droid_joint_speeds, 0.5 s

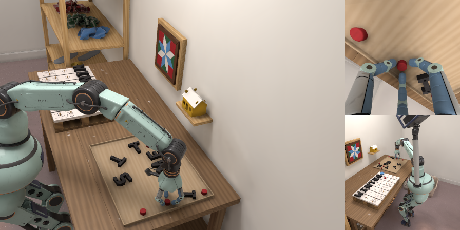R joints 46 60 51 8 63 -63, 442 -491 26, 0 0 -100, 97 24 0, 32, tips 0 -24 147, 22 12 147, -21 12 146. Torso joints 246. Base. Camera -41 -1250 1077, 42 70 -58, 88 -46 9

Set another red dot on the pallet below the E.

[0.00, 0.01, -0.01, 0.00, -0.01, 0.00, 0.84, 0.000, 0.010, 0.000, -0.010, -0.004, 0.000, 0.008, -0.004, 0.000, 0.000, 0.000, 0.000, 0.000]
